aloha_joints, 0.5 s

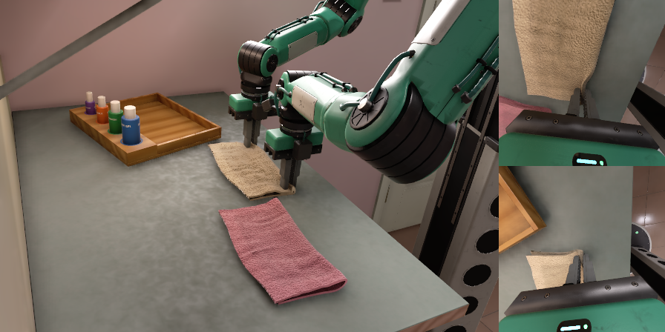R joints 3 34 -44 105 26 -83 118, 372 -209 18, 1 0 -100, -95 -30 -1, 6. L joints 34 17 -94 98 33 -80 15, 317 -14 18, 1 -1 -100, -95 -30 -1, 8. Torso joints 887. Base. Camera 545 823 523, -15 -86 -48, -99 13 7
[0.601, 0.298, -1.637, 1.707, 0.581, -1.395, 0.269, 0.07, 0.060, 0.591, -0.771, 1.833, 0.453, -1.446, 2.054, 0.06, 0.887, 0.000, 0.000, 0.000]

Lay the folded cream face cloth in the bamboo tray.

[0.645, 0.314, -1.597, 1.792, 0.632, -1.474, 0.270, 0.07, 0.095, 0.596, -0.743, 1.913, 0.490, -1.551, 2.063, 0.00, 0.887, 0.000, 0.000, 0.000]
